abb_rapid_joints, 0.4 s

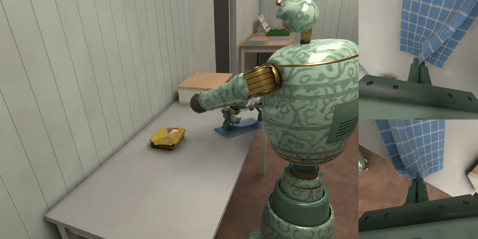R joints 47 30 -78 114 61 -121 30, 415 -129 819, 41 -18 -89, 91 0 42, 2. L joints 69 24 -98 105 74 -112 35, 448 112 829, 38 23 -90, -92 3 -39, 2. Torso joints 344. Base. Camera -650 942 1558, 81 -40 -43, -48 -87 -9
T_ROB_R: MoveAbsJ [46.9,29.6,-78.2,114.0,60.6,-121.5,29.9], vmax, fine, tool0;
T_ROB_R: g_MoveTo 2.2;
T_ROB_L: MoveAbsJ [69.3,24.0,-97.9,105.3,73.6,-112.0,35.5], vmax, fine, tool0;
T_ROB_L: g_MoveTo 2.1;
Set_torso [344.0];
Set_base [0.0,0.0,0.0];

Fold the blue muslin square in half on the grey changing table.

T_ROB_R: MoveAbsJ [46.2,29.7,-79.1,114.1,58.1,-120.6,30.3], vmax, fine, tool0;
T_ROB_R: g_MoveTo 5.2;
T_ROB_L: MoveAbsJ [67.1,24.5,-99.7,107.1,68.3,-112.0,38.8], vmax, fine, tool0;
T_ROB_L: g_MoveTo 4.7;
Set_base [0.1,-0.1,0.0];
